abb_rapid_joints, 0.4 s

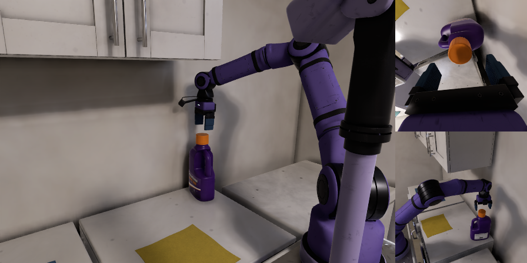R joints -139 -42 -123 88 -37 68 125, 890 -133 331, 3 2 -100, 97 -23 2, 94. Camera -30 569 584, 79 -57 -24, -59 -81 1
MoveAbsJ [-138.9,-42.2,-123.1,88.0,-36.5,68.2,125.0], vmax, fine, tool0;
g_MoveTo 94.0;

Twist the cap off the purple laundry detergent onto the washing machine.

MoveAbsJ [-139.8,-43.6,-123.0,86.5,-38.1,69.8,126.5], vmax, fine, tool0;
